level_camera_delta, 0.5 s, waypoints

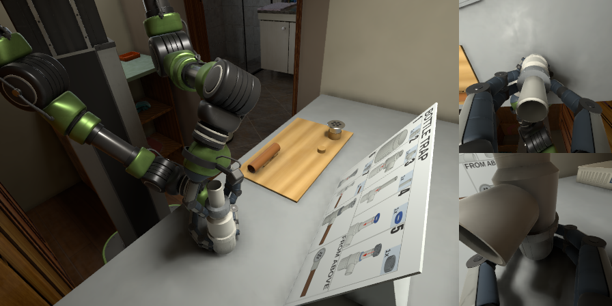R -69 518 389, 44 30 -84, -89 1 -46, 49, tips 0 -34 145, 12 32 146, -12 33 146. L -67 404 383, 1 100 0, -79 1 -62, 45, tips 0 30 145, 12 -32 147, -12 -31 146. Base. Camera 544, -6 59 81, 100 10 0

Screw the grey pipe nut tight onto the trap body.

R500500501501499501485t500533489i500473491m500473492 L500500500499502501503t500503500i500498500m500498500 B500500500
